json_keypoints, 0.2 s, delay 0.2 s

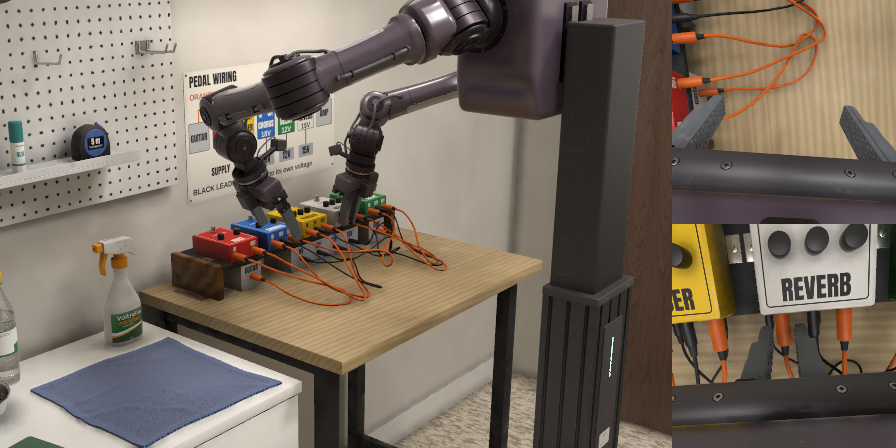R 553 -90 99, 26 0 -96, -1 -100 0, 20. L 445 268 182, -10 -46 -88, -98 21 0, 110. Base. Camera -834 1639 741, 61 -74 -28, -77 -64 1
{"right": {"points": [521.7, -89.8, 215.2, 553.4, -70.4, 99.3, 553.1, -110.2, 99.4]}, "left": {"points": [457.2, 323.3, 287.8, 381.4, 281.2, 182.4, 508.3, 254.0, 181.9]}, "base": [0.0, 0.0, 0.000]}

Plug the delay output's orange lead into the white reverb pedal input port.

{"right": {"points": [498.6, -95.3, 262.7, 532.7, -54.7, 147.9, 534.5, -134.4, 147.9]}, "left": {"points": [457.3, 323.3, 287.8, 381.5, 281.3, 182.4, 508.4, 254.1, 181.9]}, "base": [0.2, 0.0, 0.000]}
